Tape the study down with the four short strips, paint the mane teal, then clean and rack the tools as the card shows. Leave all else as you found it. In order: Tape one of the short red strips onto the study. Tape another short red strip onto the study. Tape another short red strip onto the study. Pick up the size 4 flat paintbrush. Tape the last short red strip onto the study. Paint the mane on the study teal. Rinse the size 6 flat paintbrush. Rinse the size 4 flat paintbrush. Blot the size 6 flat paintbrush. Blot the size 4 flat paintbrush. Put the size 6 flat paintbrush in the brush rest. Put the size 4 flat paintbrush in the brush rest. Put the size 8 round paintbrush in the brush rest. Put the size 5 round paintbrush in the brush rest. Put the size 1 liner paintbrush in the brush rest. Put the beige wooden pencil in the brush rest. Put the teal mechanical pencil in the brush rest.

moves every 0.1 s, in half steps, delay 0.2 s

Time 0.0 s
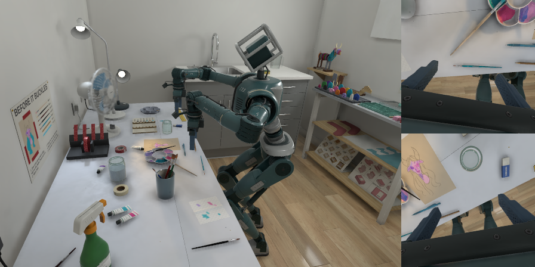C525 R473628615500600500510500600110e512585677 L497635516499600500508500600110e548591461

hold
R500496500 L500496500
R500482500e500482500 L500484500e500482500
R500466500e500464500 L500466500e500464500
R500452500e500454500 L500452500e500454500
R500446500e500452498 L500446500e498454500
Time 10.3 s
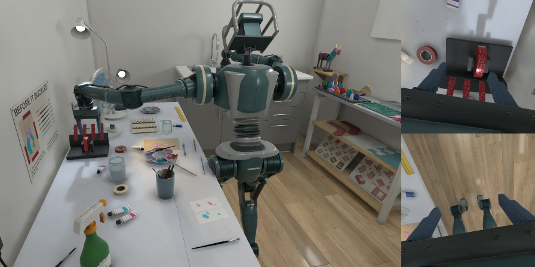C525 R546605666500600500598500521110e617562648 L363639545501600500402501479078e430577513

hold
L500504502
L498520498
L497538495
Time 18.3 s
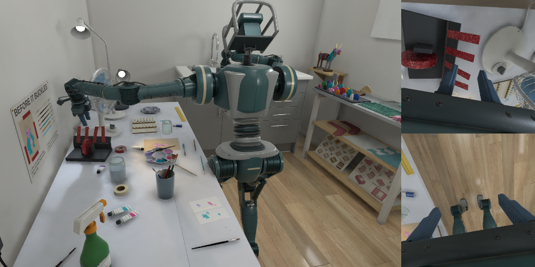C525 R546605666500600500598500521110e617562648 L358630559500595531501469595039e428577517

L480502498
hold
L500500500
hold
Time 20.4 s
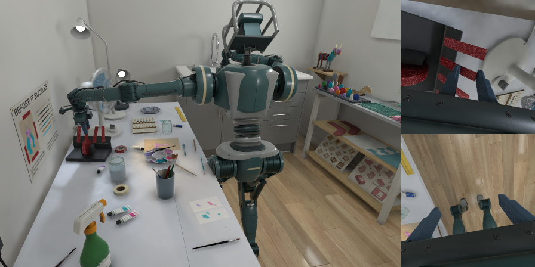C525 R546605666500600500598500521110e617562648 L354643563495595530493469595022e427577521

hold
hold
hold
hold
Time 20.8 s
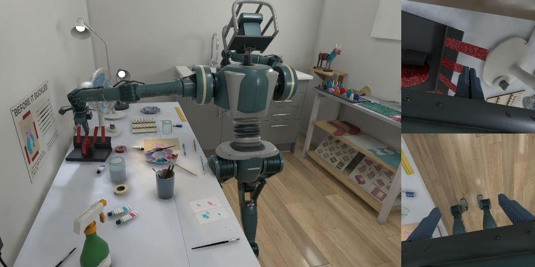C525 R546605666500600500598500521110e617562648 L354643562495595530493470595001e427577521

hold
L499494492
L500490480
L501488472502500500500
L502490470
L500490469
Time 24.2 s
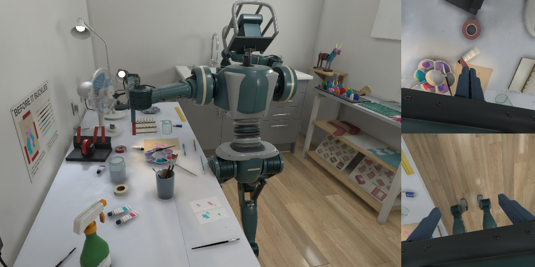C525 R546605666500600500598500521110e617562648 L421632564494600500484499599001e444573492

L515516505e495500505
L502502500500498500500e502502500
hold
hold
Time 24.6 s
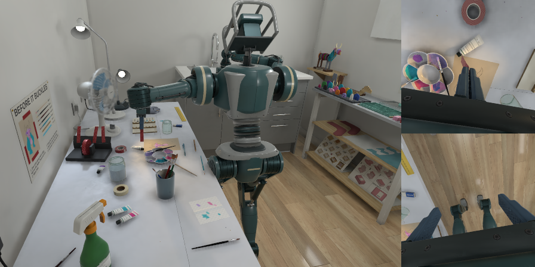C525 R546605666500600500598500521110e617562648 L427640566494600500484499599001e443573493

L497518508499500494500
L495536517499500492500
L494540521501500492500
L496534520501498494500
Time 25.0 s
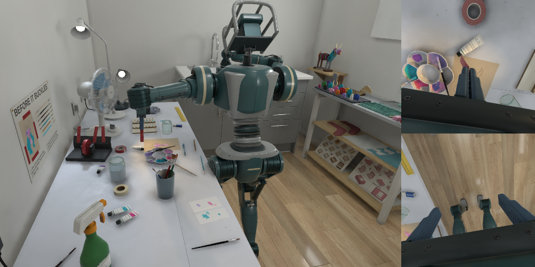C525 R546605666500600500598500521110e617562648 L426642567496600499483500599001e441574495

L497528518
L497524516
L497522516
L499522516
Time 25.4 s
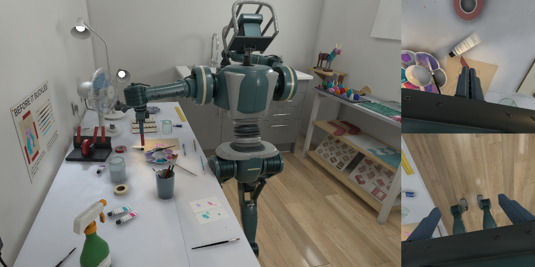C525 R546605666500600500598500521110e617562648 L425649571500600500482500598001e437574500

L499522518
L497522518
L498514512e494510513
Le500510500
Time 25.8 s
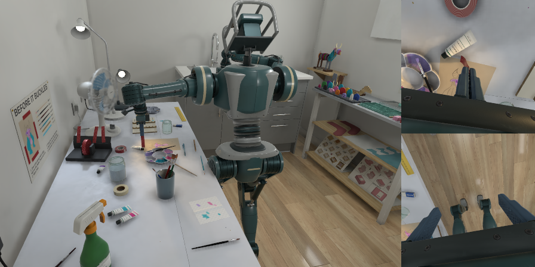C525 R546605666500600500598500521110e617562648 L425654574500600500483500598001e434574505

hold
hold
L499510508500502500500
L499518518
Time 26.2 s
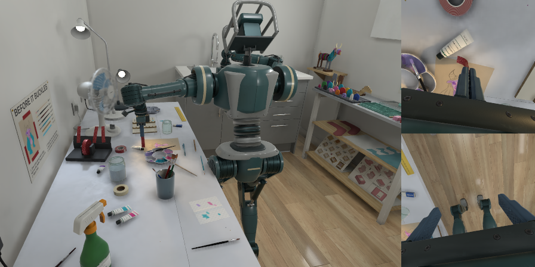C525 R546605666500600500598500521110e617562648 L425655575500600500483500598001e434575505

L498522522500502502500
L498524520500502502500
L497524518
L499524518
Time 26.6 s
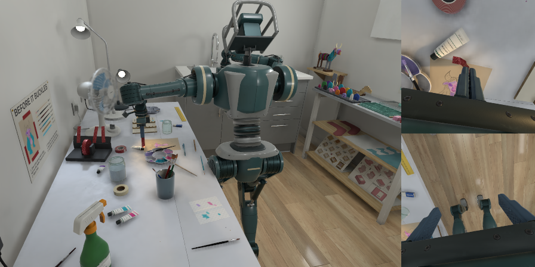C525 R546605666500600500598500521110e617562648 L425659579499600500484500599001e431575510

L499522516
L497520514
L499514508
hold
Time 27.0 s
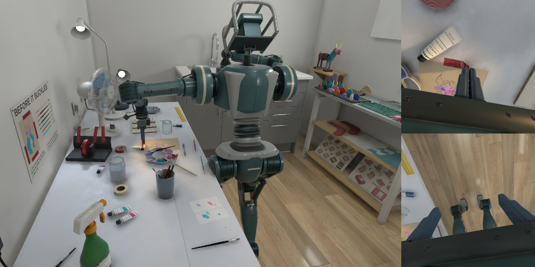C525 R546605666500600500598500521110e617562648 L424664582499600500485500599001e429575516

hold
hold
hold
hold
hold
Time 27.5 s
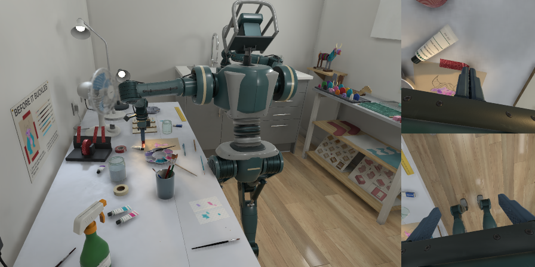C525 R546605666500600500598500521110e617562648 L424665583499600500485500599001e428575516

hold
L502500500500500500519
hold
hold
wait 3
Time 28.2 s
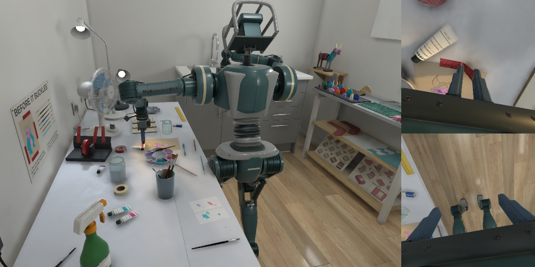C525 R546605666500600500598500521110e617562648 L424665583499600500485500599020e428575516

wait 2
L499502506500500502500
L497508518
L495510528500500502500
L496508534
L497492530
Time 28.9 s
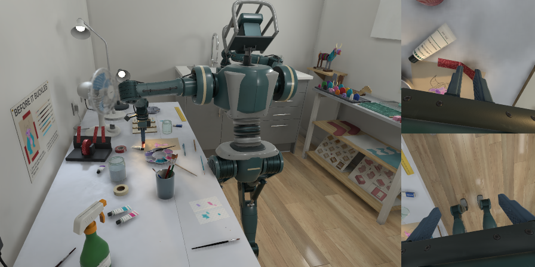C525 R546605666500600500598500521110e617562648 L424666585498600500485500599020e427575520

L496472524500500498500
L500460500
L505464462500500498500
L511472429500500498500e533506419
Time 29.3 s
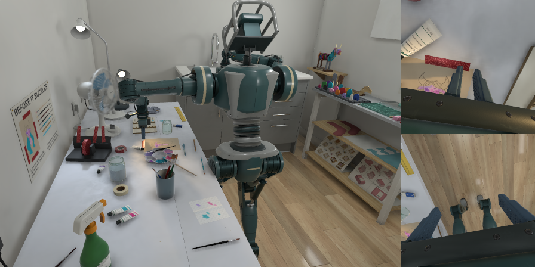C525 R546605666500600500598500521110e617562648 L423663591498600500485500599020e426575522

L515482409
L512490425500500498500
L505496462
L501500492
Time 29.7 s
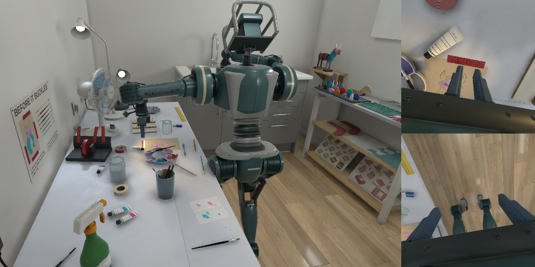C525 R546605666500600500598500521110e617562648 L425658576499600500484499599020e434575505

hold
hold
L501518492498498500480
L501538486498498502500
